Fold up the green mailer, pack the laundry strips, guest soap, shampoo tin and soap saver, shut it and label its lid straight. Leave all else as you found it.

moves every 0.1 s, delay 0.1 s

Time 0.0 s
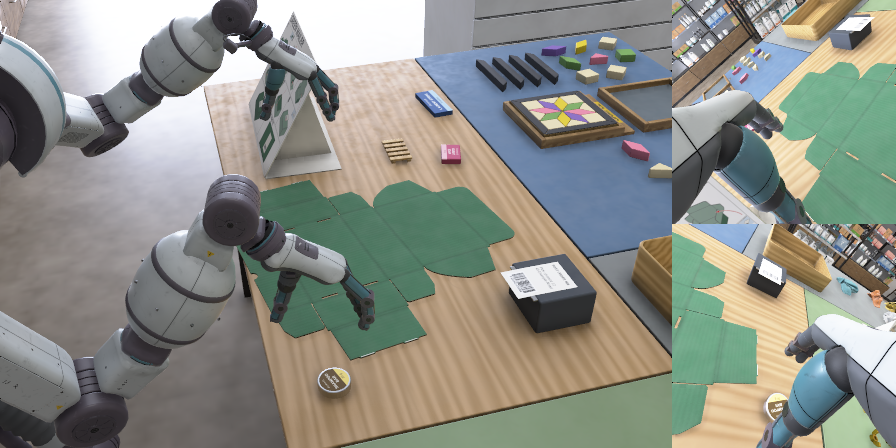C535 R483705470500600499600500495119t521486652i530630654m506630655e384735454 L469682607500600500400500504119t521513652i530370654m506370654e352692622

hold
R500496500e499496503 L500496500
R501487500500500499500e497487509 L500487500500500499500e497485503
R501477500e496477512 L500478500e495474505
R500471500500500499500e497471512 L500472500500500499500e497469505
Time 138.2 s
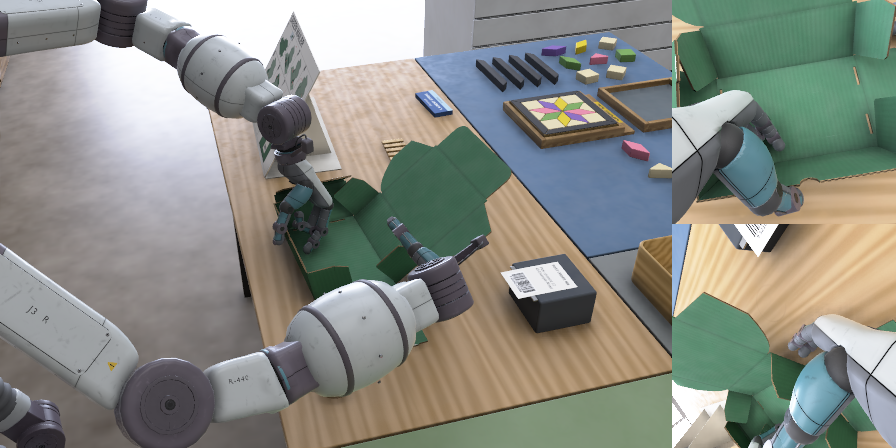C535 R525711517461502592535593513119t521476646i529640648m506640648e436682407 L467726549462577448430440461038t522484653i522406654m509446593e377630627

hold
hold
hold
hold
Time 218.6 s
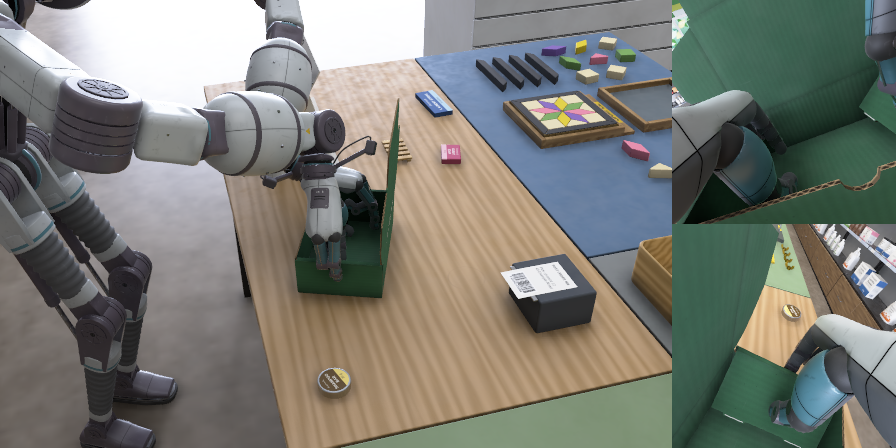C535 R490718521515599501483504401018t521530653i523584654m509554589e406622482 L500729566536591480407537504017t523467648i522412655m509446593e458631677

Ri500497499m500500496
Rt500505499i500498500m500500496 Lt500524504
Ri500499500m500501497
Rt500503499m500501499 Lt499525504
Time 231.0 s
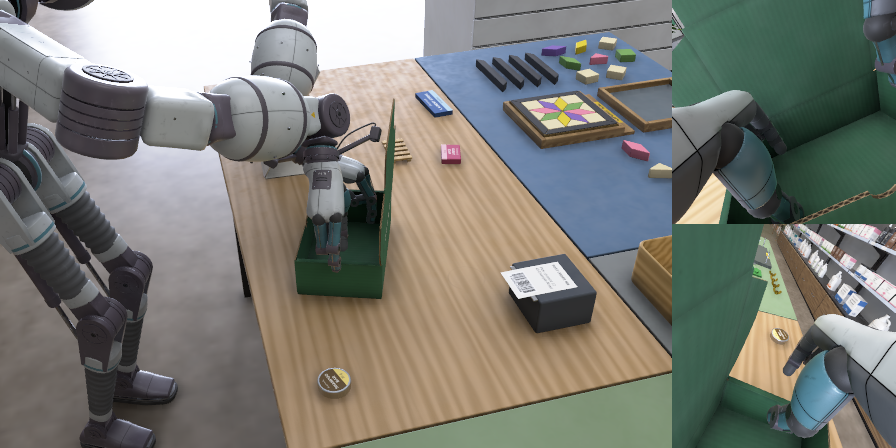C535 R491707516513599492482494402030t521523653i522593654m509555591e406615481 L497722567523594476405527516052t516501653i522412655m509446593e459621685

R490488457518498497500e449493465 L483456517501508508500t506472501e495456531
R493496468511499498500 L489476510501506506500t505478500e497473519
Le499491507
L501505502
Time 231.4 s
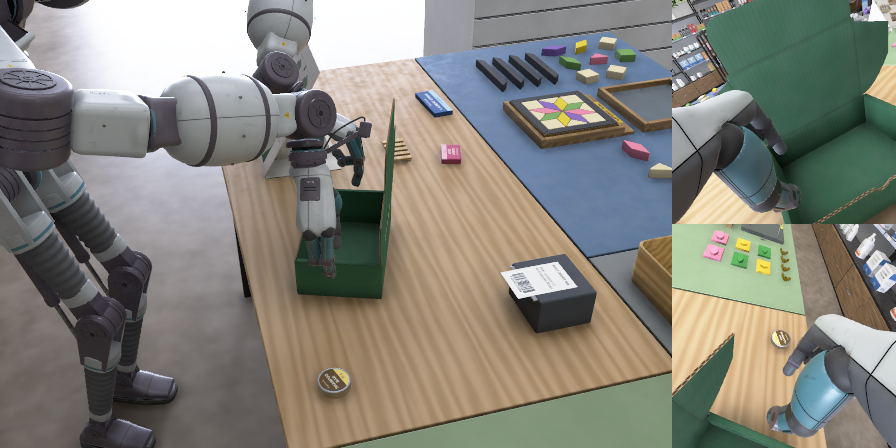C535 R487699502517598514485517403031t521523653i522593654m509555593e388611467 L490703573513596475405519526027t520477653i522412655m509446593e457603697

R504503501500500500500
Lt500499500
hold
hold
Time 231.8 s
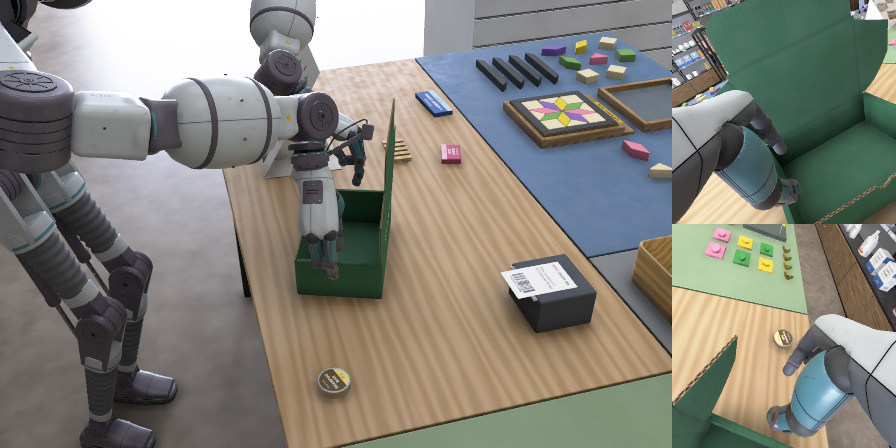C535 R489699502517597515485518403031t521523653i522593654m509555593e388612467 L491704574511596475405518527024t521473653i522412655m509446593e457602698

R498504499 L499504499
R497505500 L499506499
hold
hold
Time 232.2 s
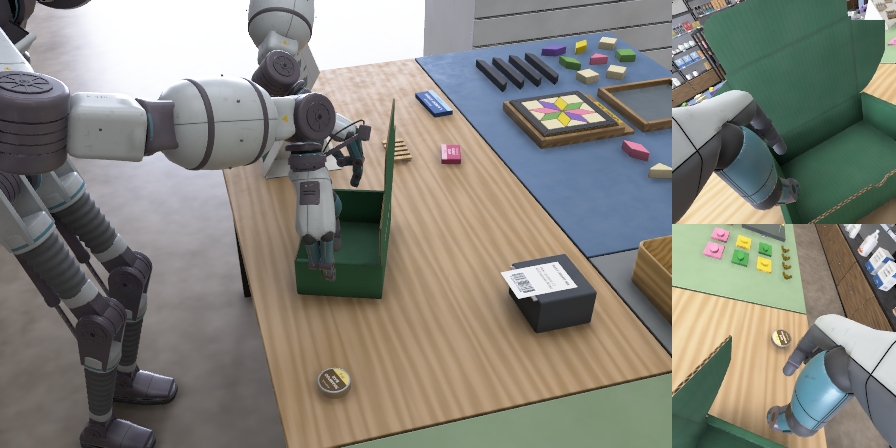C535 R488700502517597515485518403031t521523653i522593654m509555593e387612467 L490704574511596475405518527023t521473653i522412655m509446593e457603697

hold
R499503500 L499502500
hold
Le500511505
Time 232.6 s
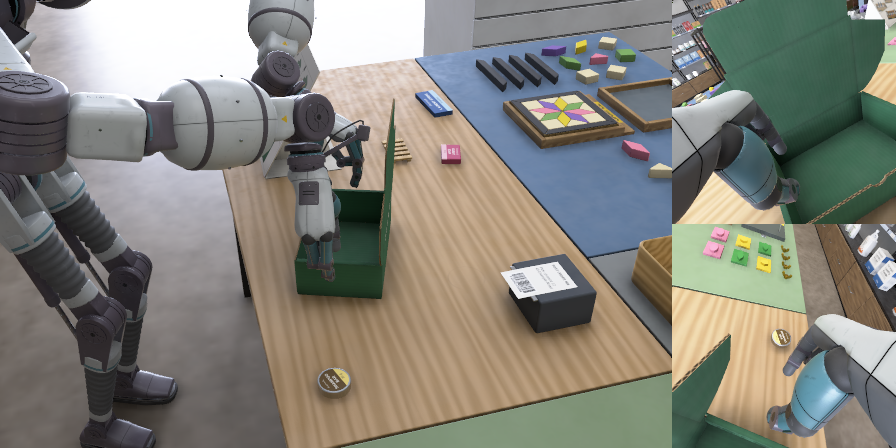C535 R487700502517597515485518403031t521523653i522593654m509555593e387612467 L490704574511596475405518527023t521473653i522412655m509446593e457603697

Le498521511
Le497527513
L500501501e496527513
Le497525511
